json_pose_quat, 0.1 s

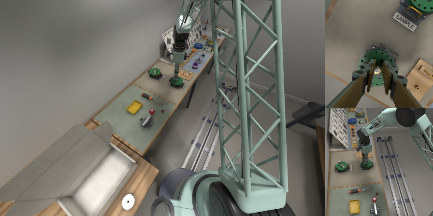R 847 197 85, -1 -1 -100, 100 -2 -1, 20. Base. Camera 52 219 725, 57 7 -82, 12 -99 0
{"arm": {"position": [0.847, 0.197, 0.085], "rotation": [0.001, -0.714, -0.700, 0.005], "gripper": 0.020}, "base": [0.000, 0.000, 0.000]}

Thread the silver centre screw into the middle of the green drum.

{"arm": {"position": [0.835, 0.192, 0.084], "rotation": [-0.001, -0.714, -0.700, 0.000], "gripper": 0.021}}
